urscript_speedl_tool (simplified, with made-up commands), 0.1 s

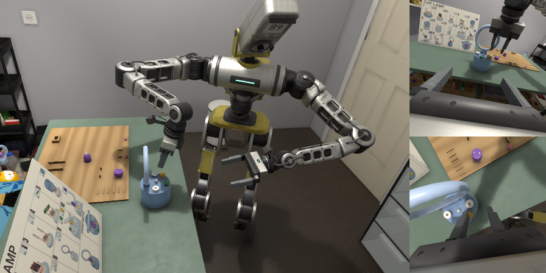R -92 664 815, -27 96 2, 5 0 100, 41. L 145 670 777, -96 21 -19, -20 1 98, 110. Base. Camera 798, 5 56 83, 100 -9 0

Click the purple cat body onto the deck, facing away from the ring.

right: speedl(in_tool([0.185, 0.161, 0.059, -0.05, 0.25, -0.09]), a=5)
right: rq_move(159)
left: speedl(in_tool([0.000, 0.000, 0.000, 0.00, 0.00, 0.00]), a=5)
left: rq_move(0)
set_base([0.000, 0.000, 0.00])
